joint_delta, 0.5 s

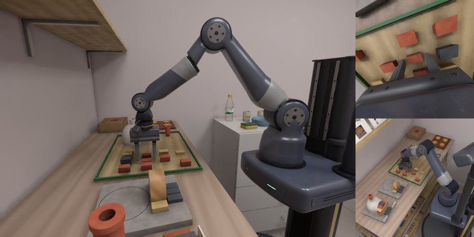R joints 21 49 76 0 55 -105, 538 -185 33, 0 1 -100, 99 -12 0, 52. Torso joints 516. Base. Camera 592 465 335, -27 -94 -22, -96 28 -1

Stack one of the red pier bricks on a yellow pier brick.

R501514502500484499500 B500500500
